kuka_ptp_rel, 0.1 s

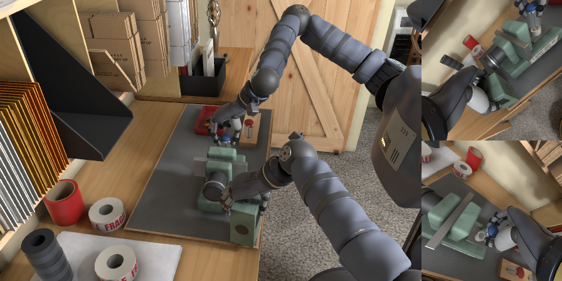R joints 118 32 -112 111 -107 74 -88, 548 -102 148, 0 0 -100, 98 -18 0, 25, tips 15 27 124, 24 65 126, 6 67 125, -9 40 59, -21 40 54. L joints 100 52 -92 125 67 -71 59, 491 137 126, 0 0 -100, -95 31 0, 53, tips 15 -14 124, 20 -82 125, 4 -82 125, -13 -82 121, -28 -81 110. Torso joints 755. Base. Camera 520 702 751, 7 -80 -60, -100 -6 -4

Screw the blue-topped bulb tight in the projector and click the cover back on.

R: PTP_REL {A1 0.29, A2 -4.04, A3 -0.89, A4 -3.77, A5 4.31, A6 5.29, A7 9.18}
R: GRIP(9.3)
R: SET_thumb({thumb_x 0.0, thumb_y -1.8, thumb_z 0.9})
R: SET_middle({middle_x 0.6, middle_y 1.0, middle_z 0.0})
L: PTP_REL {A1 -0.06, A2 0.01, A3 -0.04, A4 0.11, A5 -0.15, A6 0.01, A7 0.12}
L: GRIP(38.2)
SET_torso({t1 0.8})
